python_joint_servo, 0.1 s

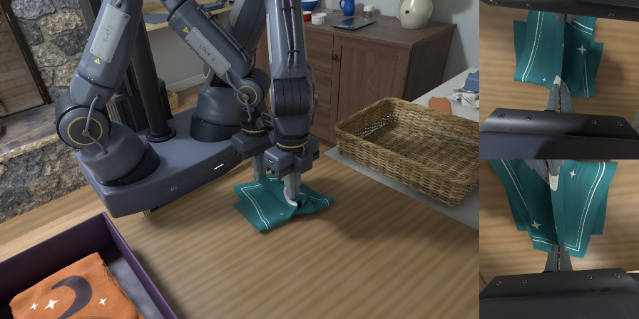R joints -76 56 -32 107 22 41 37, 301 104 46, 0 0 -100, -5 -100 0, 2. L joints -19 37 -1 109 -27 44 -144, 421 99 61, 0 0 -100, 5 100 0, 2. Torso joints 461. Base. Camera 860 -319 558, -69 46 -55, 60 79 -10
right.servo_j([-1.323, 0.970, -0.562, 1.863, 0.378, 0.716, 0.641])
right.gripper.move(0.002)
left.servo_j([-0.328, 0.638, -0.023, 1.903, -0.473, 0.768, -2.511])
left.gripper.move(0.002)
torso.move(0.461)
base.move(0.000, 0.000, 0.000)

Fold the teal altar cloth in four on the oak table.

right.servo_j([-1.321, 0.976, -0.557, 1.868, 0.381, 0.702, 0.639])
right.gripper.move(0.001)
left.servo_j([-0.326, 0.645, -0.025, 1.902, -0.476, 0.760, -2.510])
